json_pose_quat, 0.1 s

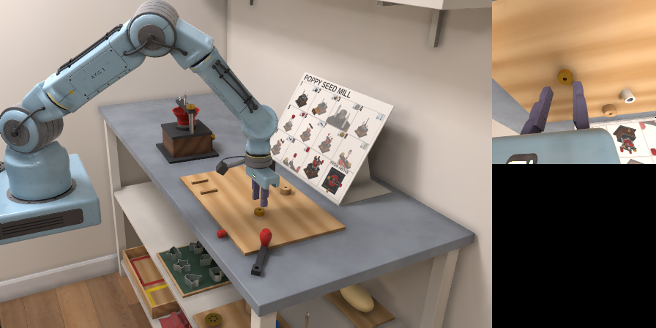R 550 -252 59, 0 0 -100, 0 100 0, 33. Camera 16 -1249 644, 41 82 -40, 90 -44 2
{"arm": {"position": [0.550, -0.252, 0.059], "rotation": [0.001, -0.001, -1.000, 0.002], "gripper": 0.033}}

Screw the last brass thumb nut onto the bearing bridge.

{"arm": {"position": [0.550, -0.253, 0.043], "rotation": [-0.002, -0.005, -1.000, -0.002]}}
